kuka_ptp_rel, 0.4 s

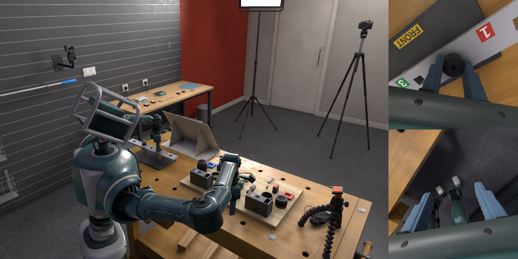R joints 123 64 -115 109 -75 91 60, 416 -313 226, 0 0 -100, -31 -95 0, 64. L joints 102 68 -114 73 -82 79 -23, 475 515 104, -1 0 -100, -44 -90 0, 29. Torso joints 475. Base. Camera -172 -1025 969, 47 78 -40, 85 -52 -1

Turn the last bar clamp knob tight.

R: PTP_REL {A1 0.00, A2 0.06, A3 -0.01, A4 0.06, A5 -0.03, A6 -0.01, A7 0.00}
L: PTP_REL {A1 -1.22, A2 0.14, A3 1.75, A4 -0.14, A5 -0.64, A6 0.20, A7 -50.40}
L: GRIP(0.6)
